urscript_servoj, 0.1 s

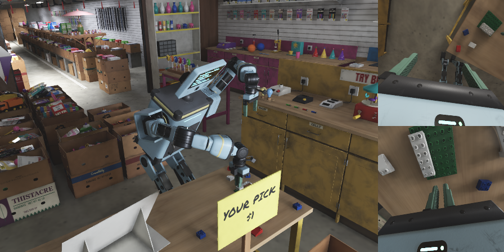R joints 129 19 -117 81 -76 68 -16, 568 -106 75, -2 0 -100, 96 -29 -1, 12. L joints 7 140 42 109 134 -82 45, 433 248 363, 1 0 -100, 0 -100 0, 110. Torso joints 365. Base. Camera 1258 -1288 984, -61 70 -38, 77 64 -4
servoj([2.2498, 0.3245, -2.0424, 1.4124, -1.3313, 1.1951, -0.2772]) # right
rq_move(226) # right
servoj([0.1136, 2.4478, 0.7351, 1.9091, 2.3447, -1.4240, 0.7861]) # left
rq_move(0) # left
set_torso([0.365])
set_base([0.000, 0.000, 0.0000])

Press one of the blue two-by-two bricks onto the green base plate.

servoj([2.2875, 0.4687, -2.0820, 1.4645, -1.3288, 1.1869, -0.3884]) # right
rq_move(133) # right
servoj([0.1178, 2.4486, 0.7370, 1.9065, 2.3469, -1.4287, 0.7857]) # left
set_torso([0.363])
set_base([0.000, 0.000, 0.0004])
